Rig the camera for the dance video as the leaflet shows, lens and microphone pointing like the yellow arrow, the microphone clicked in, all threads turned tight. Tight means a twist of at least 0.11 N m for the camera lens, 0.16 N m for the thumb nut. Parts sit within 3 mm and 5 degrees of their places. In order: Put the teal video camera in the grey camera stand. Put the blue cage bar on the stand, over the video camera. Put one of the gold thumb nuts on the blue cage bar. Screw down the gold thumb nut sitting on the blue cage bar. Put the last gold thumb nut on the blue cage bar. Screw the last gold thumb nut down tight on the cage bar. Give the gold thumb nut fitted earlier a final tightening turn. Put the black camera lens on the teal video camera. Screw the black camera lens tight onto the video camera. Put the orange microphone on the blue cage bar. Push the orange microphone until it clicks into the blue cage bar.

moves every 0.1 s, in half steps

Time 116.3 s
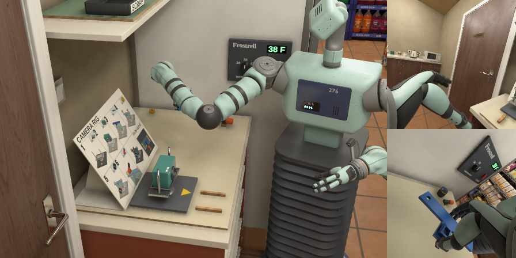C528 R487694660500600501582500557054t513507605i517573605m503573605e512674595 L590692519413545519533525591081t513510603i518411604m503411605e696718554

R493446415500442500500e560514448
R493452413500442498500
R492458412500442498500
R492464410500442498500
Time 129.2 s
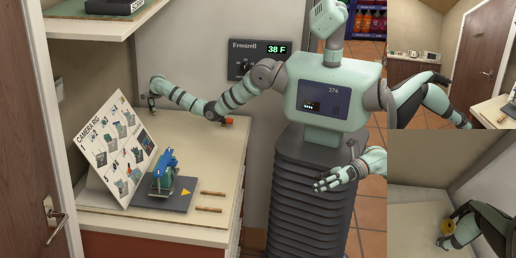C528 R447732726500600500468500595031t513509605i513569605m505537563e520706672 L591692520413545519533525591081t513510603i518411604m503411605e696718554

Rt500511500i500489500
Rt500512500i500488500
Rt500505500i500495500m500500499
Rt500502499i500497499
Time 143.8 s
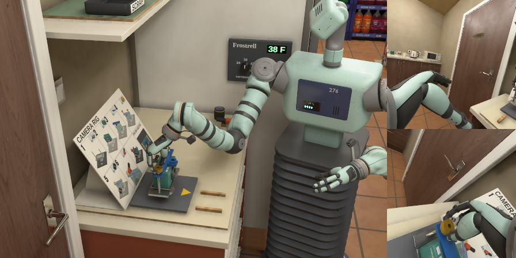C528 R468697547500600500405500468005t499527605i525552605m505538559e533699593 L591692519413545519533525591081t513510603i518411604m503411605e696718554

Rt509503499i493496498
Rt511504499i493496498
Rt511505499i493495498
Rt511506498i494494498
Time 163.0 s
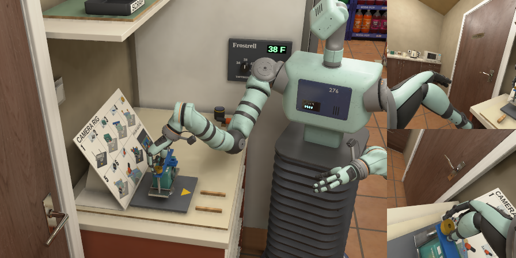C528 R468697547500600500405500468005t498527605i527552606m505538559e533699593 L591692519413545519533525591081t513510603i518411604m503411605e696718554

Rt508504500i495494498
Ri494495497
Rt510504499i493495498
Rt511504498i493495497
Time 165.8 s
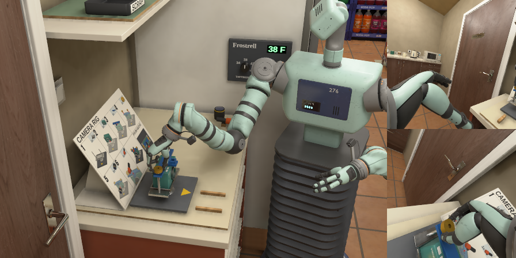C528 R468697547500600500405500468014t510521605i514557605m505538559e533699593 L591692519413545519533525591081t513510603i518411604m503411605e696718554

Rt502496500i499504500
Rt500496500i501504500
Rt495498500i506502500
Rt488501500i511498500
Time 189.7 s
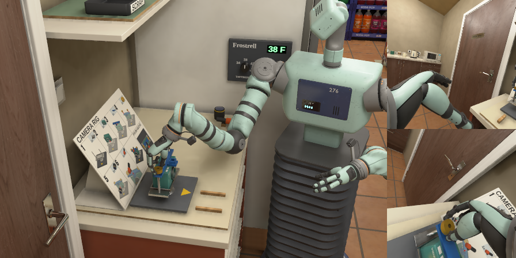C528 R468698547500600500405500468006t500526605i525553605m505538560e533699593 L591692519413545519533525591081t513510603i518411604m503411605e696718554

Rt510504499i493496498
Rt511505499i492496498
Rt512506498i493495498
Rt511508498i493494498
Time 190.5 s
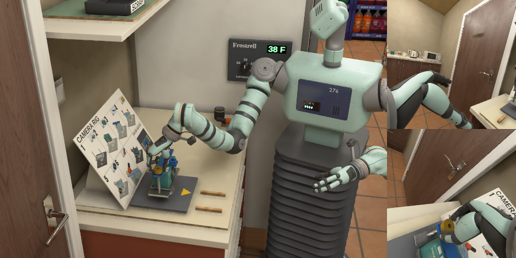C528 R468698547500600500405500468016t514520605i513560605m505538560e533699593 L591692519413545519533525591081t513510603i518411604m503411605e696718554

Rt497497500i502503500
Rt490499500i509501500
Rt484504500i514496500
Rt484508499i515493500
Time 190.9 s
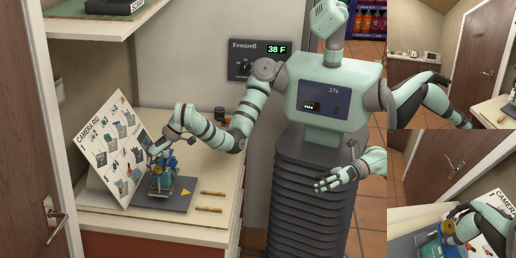C528 R468698547500600500405500468017t503519606i523560605m505538560e533699593 L591692519413545519533525591081t513510603i518411604m503411605e696718554

Rt491509499i509492499
Rt499510499i501491499
Rt506510500i495490499
Rt507509500i494491499
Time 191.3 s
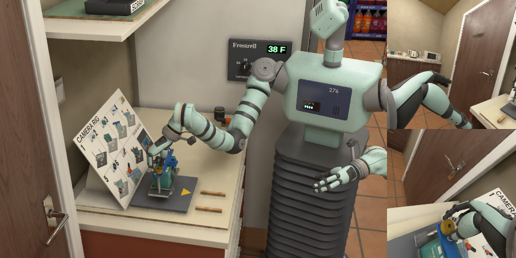C528 R468698547500600500405500468005t498527605i527552605m505538560e533699593 L591692519413545519533525591081t513510603i518411604m503411605e696718554

Rt508506500i495494498
R500498502t508505500i495495498
Rt509504500i494495498
Rt511504499i494496498
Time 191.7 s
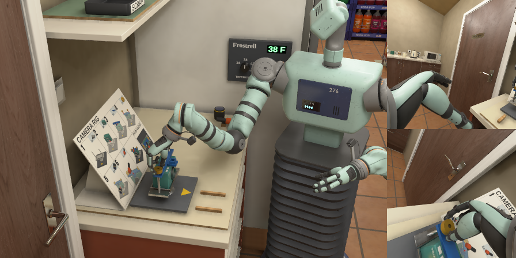C528 R468698547500600500405500468008t500525605i524554605m505538560e533699593 L591692519413545519533525591081t513510603i518411604m503411605e696718554

Rt512505499i493496498
Rt512506498i493495498
Rt512507498i493494498
Rt510508498i494493498
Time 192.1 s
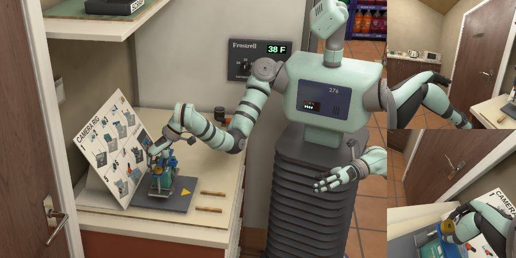C528 R468698547500600500405500468014t509521605i516557605m505538560e533699594 L591692519413545519533525591081t513510603i518411604m503411605e696718554

Rt509509498
Rt504499500i497502500
Rt503496500i499505500
Rt500496500i501505500
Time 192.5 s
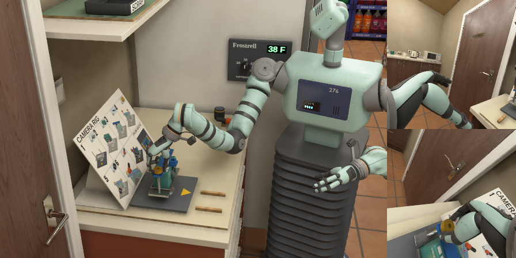C528 R468698547500600500405500468017t514519605i512561605m505538560e533699594 L591692519413545519533525591081t513510603i518411604m503411605e696718554

Rt493498500i507502500
Rt486502500i513498500
Rt483507500i515493500
Rt488509499i511492500
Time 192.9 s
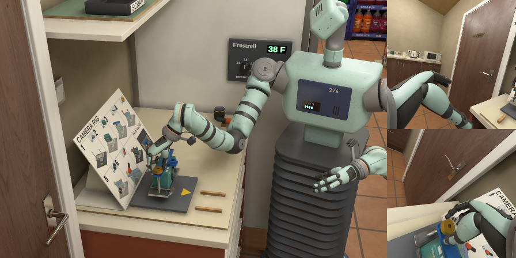C528 R468698547500600500405500468015t499520605i526558605m505538560e533699593 L591692519413545519533525591081t513510603i518411604m503411605e696718554

Rt496510499i504491499
Rt504510500i497491499
Rt507510500i494491498
Rt508506500
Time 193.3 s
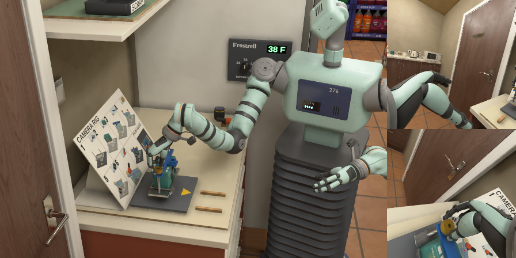C528 R468698547500600500405500468005t498527605i526552605m505538560e533699593 L591692519413545519533525591081t513510603i518411604m503411605e696718554

Ri495494498
Rt509505499i495495498
Rt510504499i494496498
Rt511504499i493496498
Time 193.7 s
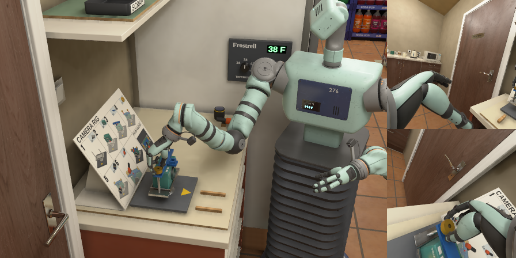C528 R468698547500600500405500468009t501524605i523555605m505538560e533699594 L591692519413545519533525591081t513510603i518411604m503411605e696718554

Rt512505499i493495498
Rt512507498i493494498
Rt511508498i493493498
Rt509509498
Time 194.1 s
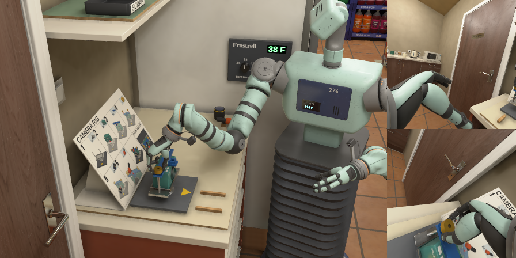C528 R468698547500600500405500468014t510521605i514558605m505538560e533699594 L591692519413545519533525591081t513510603i518411604m503411605e696718554

Rt505500500i497501500
Rt503497500i499504500
Rt501496500i499505500
Rt496497500i504503500
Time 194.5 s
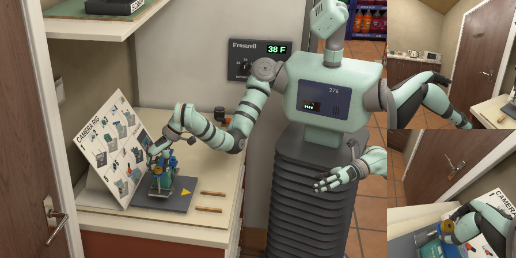C528 R468698547500600500405500468019t514518605i512562605m505538560e533699594 L591692519413545519533525591081t513510603i518411604m503411605e696718554

Rt489501500i511500500
Rt484505500i515495500
Rt485508499i514493500
Rt493509499i507492499
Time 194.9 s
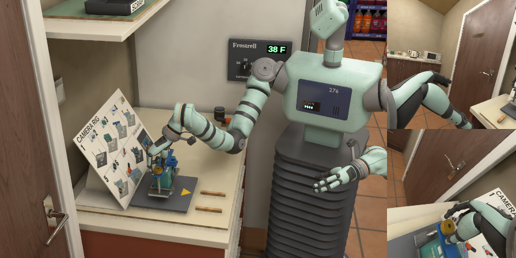C528 R468698547500600500405500468013t497522605i528557606m505538560e533699593 L591692519413545519533525591081t513510603i518411604m503411605e696718554

Rt501510500i499491499
Rt507510500i495490498
Rt508507500i494492498
Rt508506500i496494498
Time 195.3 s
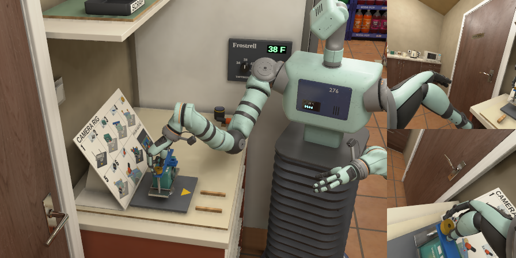C528 R468698547500600500405500468006t499527605i526553605m505538560e533699593 L591692519413545519533525591081t513510603i518411604m503411605e696718554

Ri495495498
Rt509505499i494495498
Rt510504499i493496498
Rt512505498i493496498
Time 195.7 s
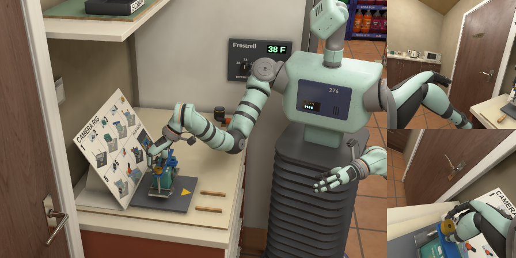C528 R468698547500600500405500468010t502524605i522555605m505538560e533699594 L591692519413545519533525591081t513510603i518411604m503411605e696718554

Rt512506498i492495498
Rt512507498i493494498
Rt510509498
Rt506501500i497500500
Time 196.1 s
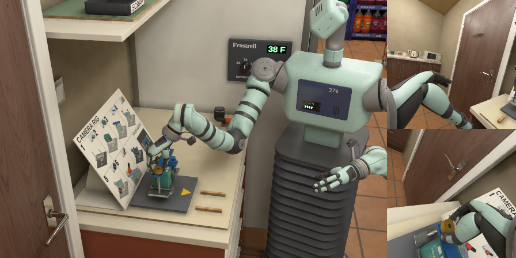C528 R468698547500600500405500468014t512521605i513558605m505538560e533699594 L591692519413545519533525591081t513510603i518411604m503411605e696718554

Rt504498500i498503500
Rt502496500i498505500
Rt499497500i501504500
R500498502t492499500i508501500
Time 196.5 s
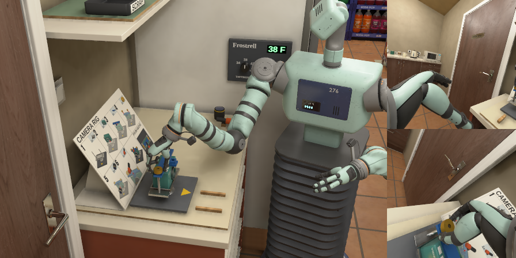C528 R468698547500600500405500468020t513518605i513562605m505538560e533699593 L591692519413545519533525591081t513510603i518411604m503411605e696718554

Rt485503500i514496500
Rt484507499i516493500
Rt489509499i510492500
Rt497510499i502492499
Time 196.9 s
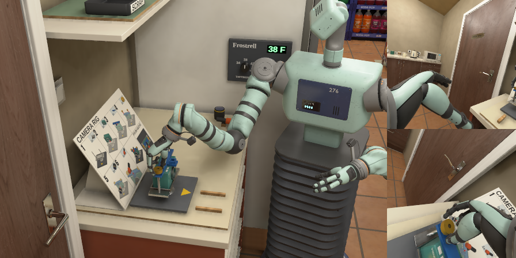C528 R468698547500600500405500468010t497524605i529555605m505538560e533699594 L591692519413545519533525591081t513510603i518411604m503411605e696718554

Rt505510500i496490498
Rt507509500i494491498
Rt508506501i495494499
Rt508505500i495495499
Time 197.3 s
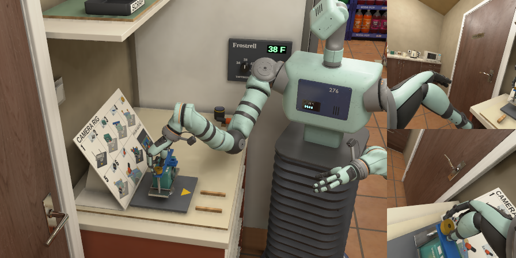C528 R468698547500600500405500468005t499527605i526552605m505538560e533699594 L591692519413545519533525591081t513510603i518411604m503411605e696718554

Rt509505499i495495498
Rt510504499i494496498
Rt511504499i493496498
Rt512505499i492495498
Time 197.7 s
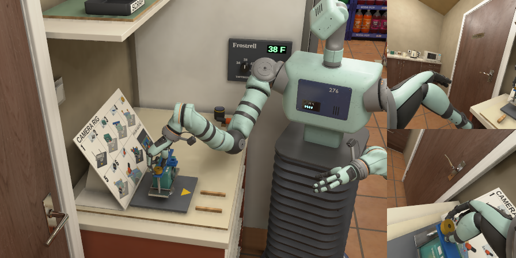C528 R468698547500600500405500468011t503523605i520556605m505538560e533699594 L591692519413545519533525591081t513510603i518411604m503411605e696718554

Rt512507498i493494498
Rt511508498i494493498
Rt509509498
Rt505500500i497502500
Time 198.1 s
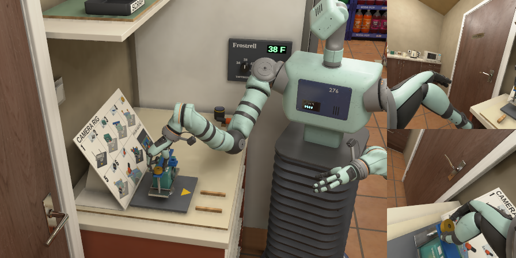C528 R468698547500600500405500468014t512521605i513557605m505538560e533699594 L591692519413545519533525591081t513510603i518411604m503411605e696718554

Rt503497500i498505500
Rt501497500i500505500
Rt495498500i505503500
Rt488501500i512499500
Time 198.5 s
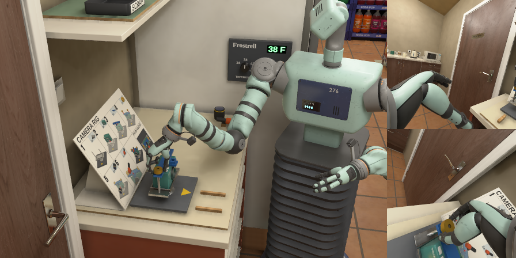C528 R468698547500600500405500468019t511518605i514562605m505538560e533699594 L591692519413545519533525591081t513510603i518411604m503411605e696718554

Rt484506500i516494500
Rt487508499i513492500
Rt494509499i505491499
Rt502510499i498491498
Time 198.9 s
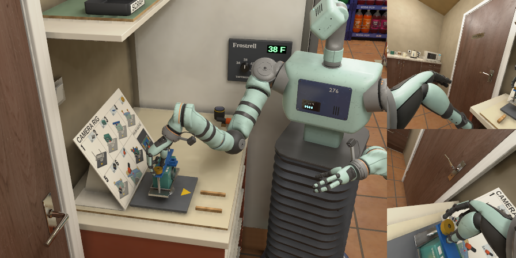C528 R468698547500600500405500468008t497525605i528554605m505538560e533699594 L591692519413545519533525591081t513510603i518411604m503411605e696718554

Rt506510500i494490498
Rt508507500i495494499
Rt508506500
Rt508505499i495495498
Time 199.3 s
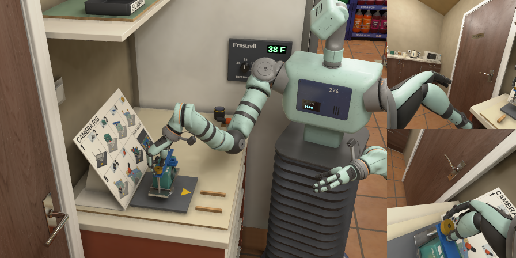C528 R468698547500600500405500468006t499527605i526553605m505538560e533699594 L591692519413545519533525591081t513510603i518411604m503411605e696718554

Rt509504499i494496498
Rt511504499i493496498
Rt512505499i493496498
Rt512507498i493495498
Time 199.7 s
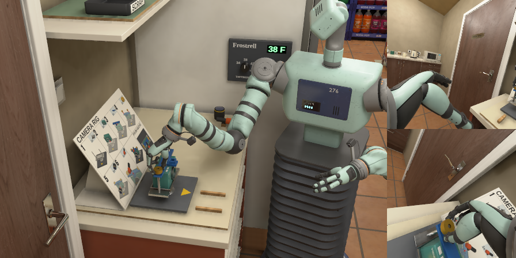C528 R468698547500600500405500468012t505522605i519556605m505538560e533699594 L591692519413545519533525591081t513510603i518411604m503411605e696718554

Rt511508498i493494498
Rt510509498
Rt506500500i497501500
Rt504498500i498504500
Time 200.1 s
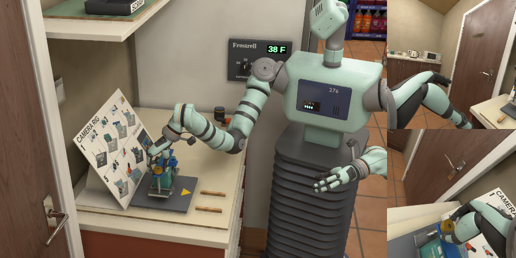C528 R468698547500600500405500468015t513520605i513558605m505538560e533699594 L591692519413545519533525591081t513510603i518411604m503411605e696718554

Rt502496500i499505500
Rt497497500i502503500
Rt490500500i509500500
Rt484504500i514496500
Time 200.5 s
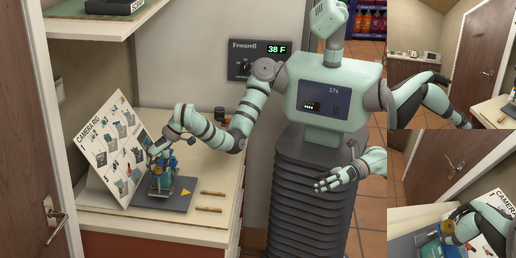C528 R468698547500600500405500468019t509518605i517561605m505538560e533699594 L591692519413545519533525591081t513510603i518411604m503411605e696718554

Rt484508499i515493500
Rt491509499i509492500
Rt500510499i501491499
Rt506510500i495490498
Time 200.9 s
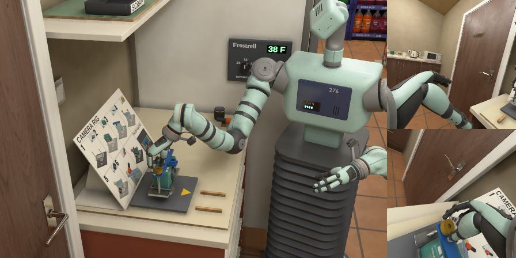C528 R468698547500600500405500468006t497527605i528552605m505538560e533699594 L591692519413545519533525591081t513510603i518411604m503411605e696718554

Rt507509500i494491498
Rt508506500i495494498
Rt508505500i495495499
Rt509504499i494496498
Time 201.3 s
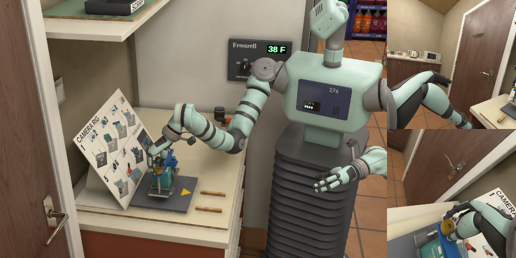C528 R468698547500600500405500468006t499526605i525553605m505538560e533699594 L591692519413545519533525591081t513510603i518411604m503411605e696718554

Rt511504499i494496498
Rt512505499i493496498
Rt512506499i493495498
Rt512507498i493494498
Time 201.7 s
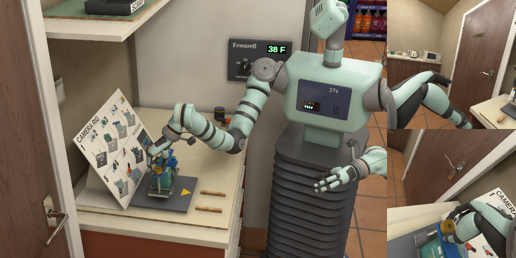C528 R468698547500600500405500468013t507522605i518557605m505538560e533699594 L591692519413545519533525591081t513510603i518411604m503411605e696718554

Rt510509498i494493498
hold
Rt504499500i497502500
Rt503497499i499505500
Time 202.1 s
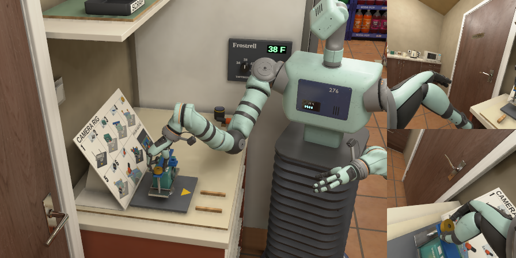C528 R468698547500600500405500468015t513520605i512559605m505538560e533699594 L591692519413545519533525591081t513510603i518411604m503411605e696718554

Rt501497500i501505500
Rt494498500i507502500
Rt486502500i513498500
Rt483507500i515493500
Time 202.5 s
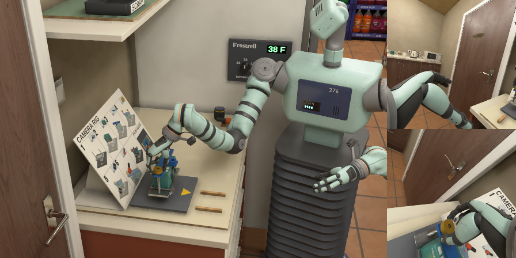C528 R468698547500600500405500468018t505518605i521561605m505538560e533699594 L591692519413545519533525591081t513510603i518411604m503411605e696718554

Rt488509499i511492499
Rt496509499i504492499
Rt504510500i497491499
Rt507509500i494491499
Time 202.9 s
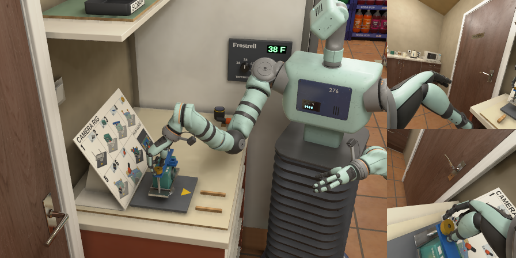C528 R468698547500600500405500468006t498527605i527552605m505538560e533699594 L591692519413545519533525591081t513510603i518411604m503411605e696718554

Rt508506500i495494499
hold
Rt508505500i495495498
Rt510504499i494496498
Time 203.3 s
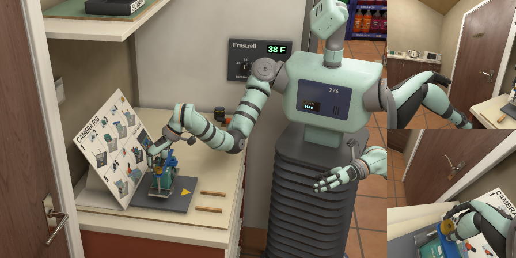C528 R468698547500600500405500468007t500526605i525553605m505538560e533699594 L591692519413545519533525591081t513510603i518411604m503411605e696718554

Rt511504499i493496498
Rt512505499i492496498
Rt512507498i493494498
Rt511508498i493493498
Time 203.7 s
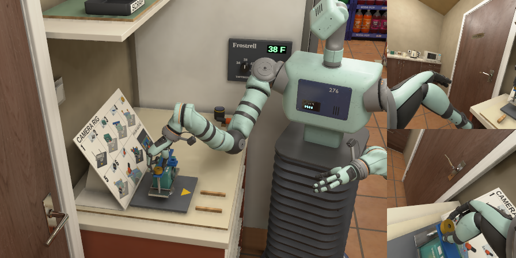C528 R468698547500600500405500468013t508521605i516557605m505538560e533699594 L591692519413545519533525591081t513510603i518411604m503411605e696718554

Rt509509498
Rt505500500i497501500
Rt504497500i499504500
Rt502497500i500505500
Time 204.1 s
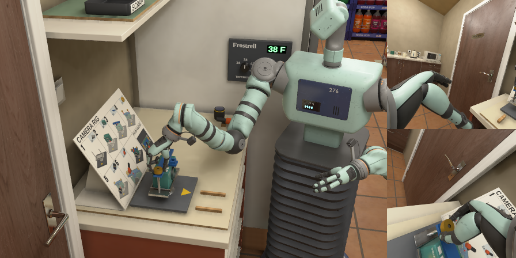C528 R468698547500600500405500468017t514519605i512560605m505538560e533699594 L591692519413545519533525591081t513510603i518411604m503411605e696718554

Rt496498500i504503500
Rt489501500i511500500
Rt484505500i515495500
Rt485508499i514493500
